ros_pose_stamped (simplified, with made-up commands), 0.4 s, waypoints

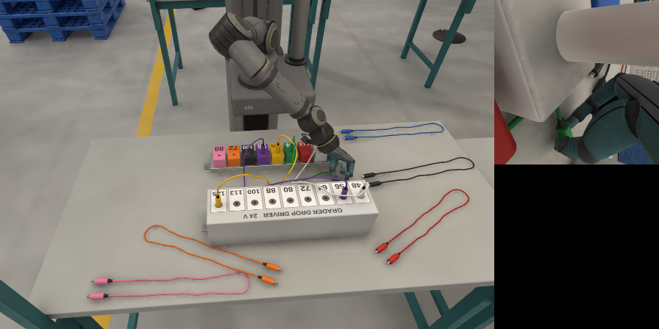R 474 214 13, 60 -5 -80, -6 99 -11, 7, tips 12 23 104, 13 48 105, 5 38 53. Base. Camera 1087 -102 748, -69 4 -72, 7 100 -1
pose: {position: {x: 0.4741, y: 0.2144, z: 0.0125}, orientation: {x: -0.048, y: 0.948, z: -0.043, w: 0.312}}
gripper: {position: 0.0073}
thumb: {thumb_x: 0.0118, thumb_y: 0.0227, thumb_z: 0.1043}
index: {index_x: 0.0134, index_y: 0.0477, index_z: 0.1051}
middle: {middle_x: 0.0050, middle_y: 0.0376, middle_z: 0.0531}
base: {forward: 0.0000, left: 0.0000, turn_left: 0.000}

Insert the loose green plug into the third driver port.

pose: {position: {x: 0.4671, y: 0.2153, z: 0.0416}, orientation: {x: -0.048, y: 0.948, z: -0.044, w: 0.311}}
gripper: {position: 0.0181}
thumb: {thumb_x: 0.0128, thumb_y: 0.0194, thumb_z: 0.1044}
index: {index_x: 0.0124, index_y: 0.0625, index_z: 0.1045}
middle: {middle_x: 0.0051, middle_y: 0.0364, middle_z: 0.0588}
base: {forward: 0.0001, left: 0.0000, turn_left: 0.000}
